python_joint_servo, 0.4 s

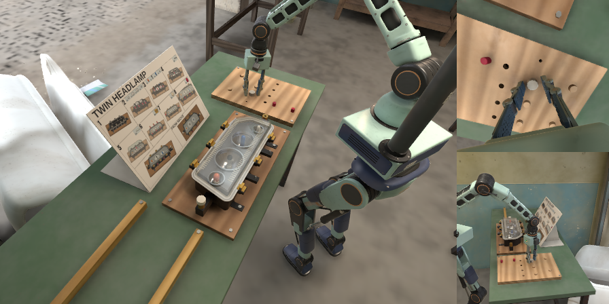R joints -4 51 29 93 -32 44 -111, 525 216 23, 1 0 -100, 38 92 0, 43. Torso joints 393. Base. Camera -310 866 765, 56 -37 -74, -49 -87 6
arm.servo_j([-0.062, 0.884, 0.502, 1.625, -0.567, 0.775, -1.929])
arm.gripper.move(0.043)
torso.move(0.393)
base.move(0.000, 0.000, 0.000)

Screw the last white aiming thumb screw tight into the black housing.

arm.gripper.move(0.011)
